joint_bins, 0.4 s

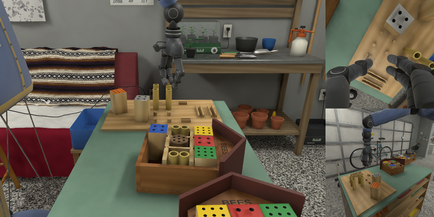R joints 117 9 -118 94 -65 26 56, 769 76 1009, -2 0 -100, -47 88 0, 32, tips 0 -28 177, 15 27 178, -15 27 178. Torso joints 662. Base. Camera 719 -958 1319, 1 92 -38, 100 -1 0

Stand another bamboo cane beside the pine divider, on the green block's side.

125 103 129 112 133 131 110 54 128 128 128 128 128 128 128 128 128 128 128 128 128
